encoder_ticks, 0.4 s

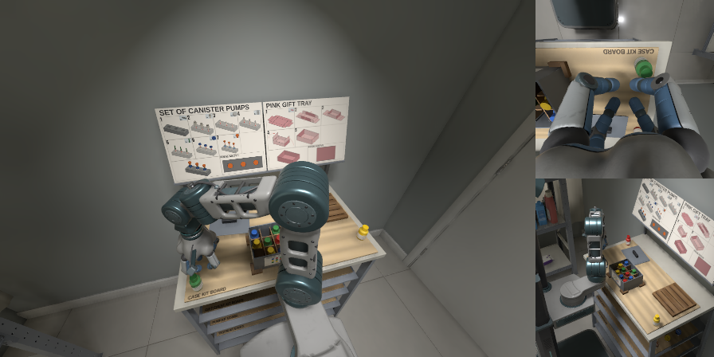R joints -4 -58 -2 119 2 61 15, 375 279 131, 3 2 -100, 70 71 3, 30, tips 0 -25 157, 25 0 158, 0 24 157, -25 0 158. Torso joints 577. Base. Camera 25 144 704, 78 -18 -60, -22 -97 0
2004,1388,2028,3405,2065,2739,2221,30,0,-25,157,25,0,158,0,24,157,-25,0,158,577,0,0,2048

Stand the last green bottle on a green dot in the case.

1940,1403,2080,3347,2049,2764,2277,30,0,-25,158,25,0,158,0,23,157,-24,0,157,577,0,0,2048
